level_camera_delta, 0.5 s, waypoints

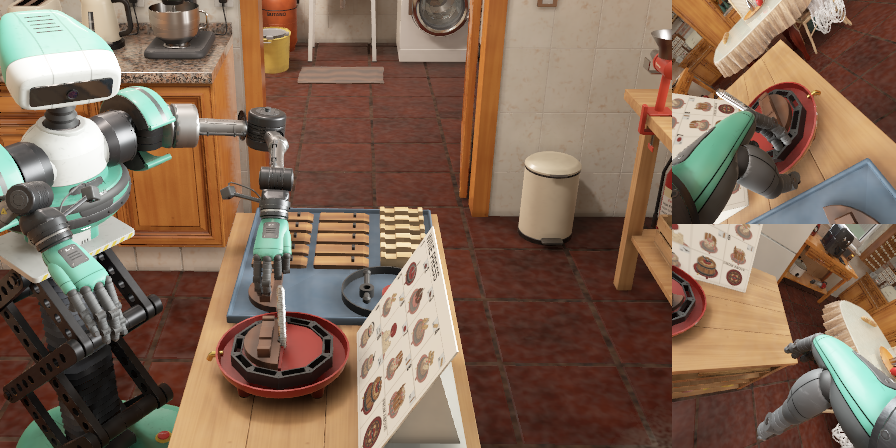R -399 761 1134, 0 100 0, 80 0 -60, 96, tips 15 -12 123, 21 106 124, 4 106 125, -13 107 122, -28 104 102. L -153 909 1480, -1 100 -2, 5 2 100, 38, tips 15 -20 125, 24 -73 126, 6 -73 125, -10 -40 66, -21 -39 59. Base. Camera 1030, 0 46 89, 100 0 0

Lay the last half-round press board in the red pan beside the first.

R500500500t500500500i500500500m500500500r500500500l500500500 L496514540500581499500t500500500i500500500m500500500r500500500l500500500 B500500500
